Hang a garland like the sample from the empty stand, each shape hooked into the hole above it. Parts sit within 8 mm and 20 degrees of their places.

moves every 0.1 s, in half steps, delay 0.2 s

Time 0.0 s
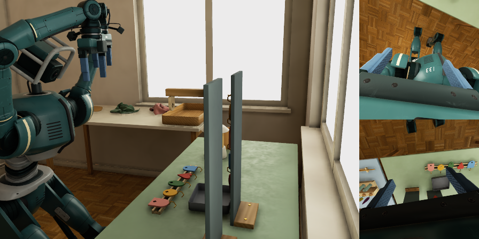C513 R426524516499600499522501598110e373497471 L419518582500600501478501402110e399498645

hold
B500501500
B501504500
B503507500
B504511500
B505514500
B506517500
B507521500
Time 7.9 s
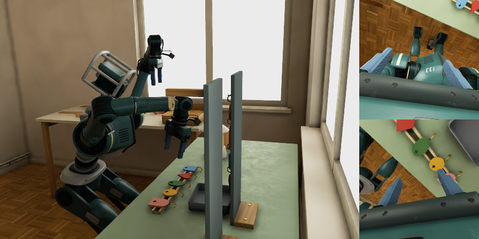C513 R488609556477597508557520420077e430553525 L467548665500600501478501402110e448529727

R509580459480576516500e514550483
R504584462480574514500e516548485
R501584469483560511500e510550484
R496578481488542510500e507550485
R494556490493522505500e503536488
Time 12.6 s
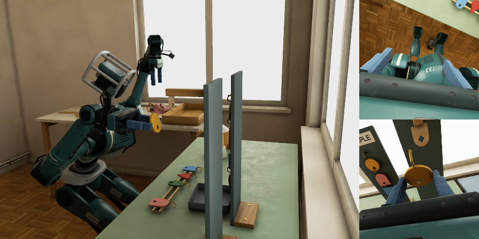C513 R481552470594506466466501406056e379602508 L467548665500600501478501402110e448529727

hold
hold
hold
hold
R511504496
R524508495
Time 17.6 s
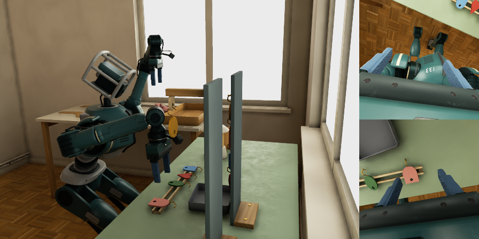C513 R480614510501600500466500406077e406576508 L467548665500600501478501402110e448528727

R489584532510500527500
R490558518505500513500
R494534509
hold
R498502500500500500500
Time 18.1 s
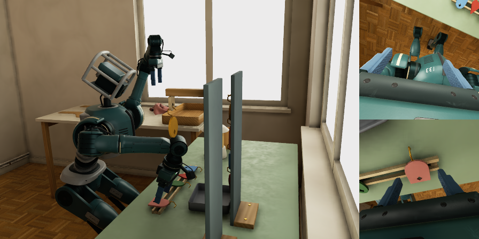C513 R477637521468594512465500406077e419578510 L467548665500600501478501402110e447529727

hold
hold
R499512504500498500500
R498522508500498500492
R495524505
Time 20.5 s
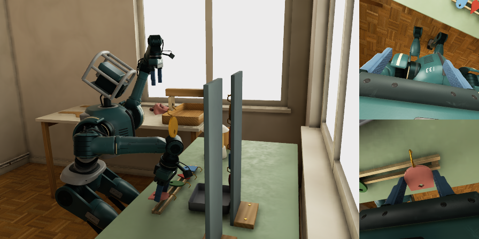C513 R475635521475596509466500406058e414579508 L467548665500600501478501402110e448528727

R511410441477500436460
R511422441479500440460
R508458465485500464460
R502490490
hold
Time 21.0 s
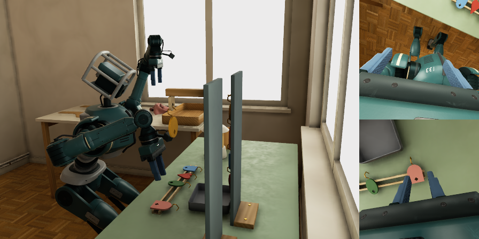C513 R478610508528596490467500406031e393585506 L467548665500600501478501402110e448529727

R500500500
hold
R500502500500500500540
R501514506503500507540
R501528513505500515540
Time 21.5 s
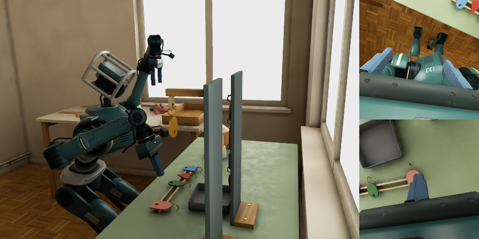C513 R479609507532594488467500406000e392587506 L467548665500600501478501402110e448529727

R501548523511498533540
R497568530518498549540
R495578534520498558540
R491578533521498560537
R490572526519498551500
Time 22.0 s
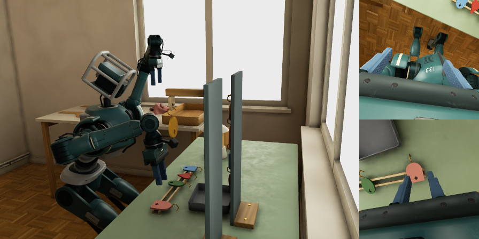C513 R479619512509599496467499405040e400582506 L467548665500600501478501402110e447528727

R487566520514498538500e557494513
R490546510508500520500e529500507
R493526505503500507500
hold
hold
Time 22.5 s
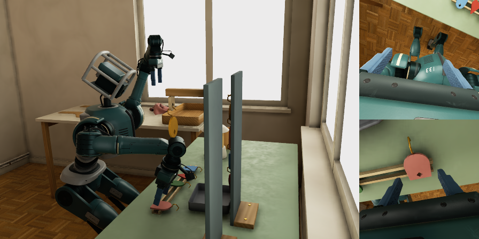C513 R476637518468594510469500405077e418578509 L467548665500600501478501402110e447528727

R500500500
hold
R500502500
R498512502
R493524503500500500492
R491526502
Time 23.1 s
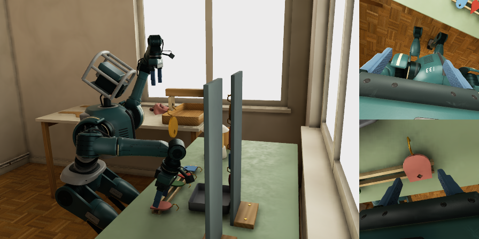C513 R475639518468594511469500405077e418579509 L467548665500600501478501402110e448528727

R493520503
R495512503
hold
hold
R500500500500500500476
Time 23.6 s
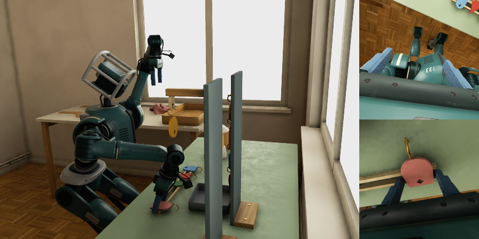C513 R473644519468594511469500405069e417581508 L467548665500600501478501402110e448528727

hold
hold
hold
hold
hold
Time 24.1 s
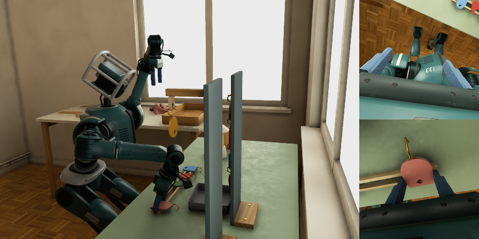C513 R473644519468594511469500405057e417581508 L467548665500600501478501402110e448528727

R500490500
R500476498498500498500
R504448493496500489500
R505424485491500475500
R509408469483500457500
R514400454479500440500
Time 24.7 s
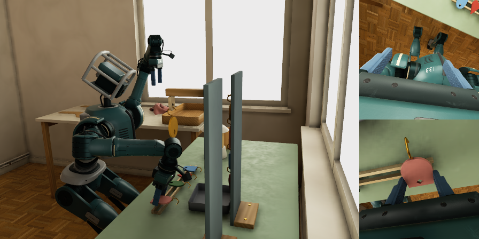C513 R474636518474596509469500405057e414580508 L467548665500600501478501402110e448528727

R515402442474502431500
R517406434471502426500
R518410430472502422500
R516414426472500422500
R515416421472500422500e437576515
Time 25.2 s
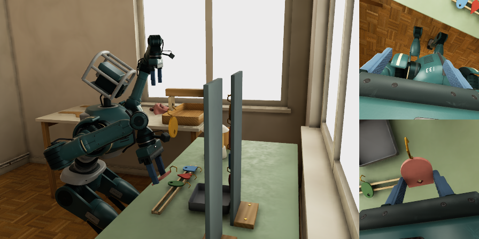C513 R478609503535593487468498405057e392587506 L467548665500600501478501402110e448528727

R516416420472502422500e445580518
R517416416472500422500e461574520
R516416411472500424500
R520422410475500429500
R523430415479500438500
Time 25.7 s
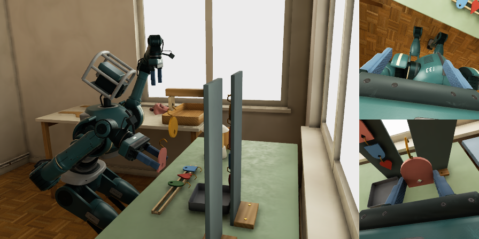C513 R483586481587540469467499406057e376607509 L467548665500600501478501402110e448528727

R523452435485500458500
R520472457491500475500
R513488480
R503498495
hold
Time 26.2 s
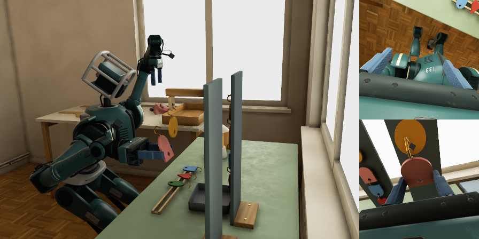C513 R488572464594496467467500406057e376609510 L467548665500600501478501402110e448528727

hold
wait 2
R511504496500500498500
R522508495
R528510492
R528510492
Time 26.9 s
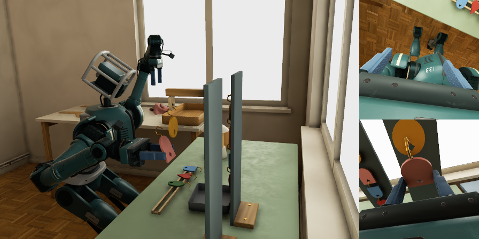C513 R490572463594496467467500406057e376608510 L467548665500600501478501402110e448528727

R526508492
R522506493
R516506493502502502500
R511508496505502507500
R502508498507500516500
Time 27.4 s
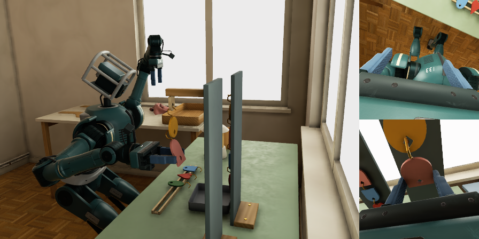C513 R497574461594496467467500406057e380603508 L467548665500600501478501402110e448528727

R491508502509500525500
R484508507511500531500
R484506507512500529500
R487504505511500525500
R489502506508500520500
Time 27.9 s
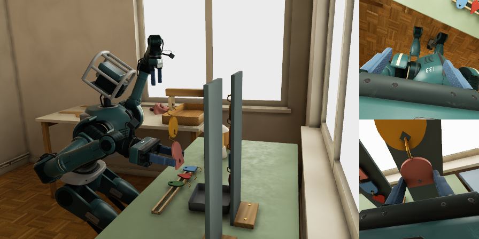C513 R496577462593518467466501406057e382599507 L467548665500600501478501402110e448528727

R493502503504500511500
hold
hold
hold
R500500502
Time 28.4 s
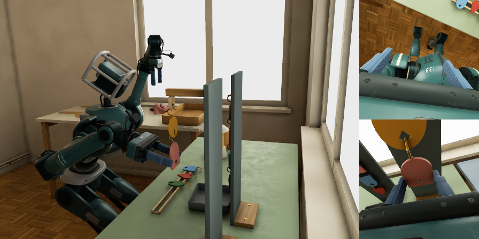C513 R494577462590530468466501406057e383597507 L467548665500600501478501402110e448528727

R498500502500500500520
hold
hold
hold
hold
hold
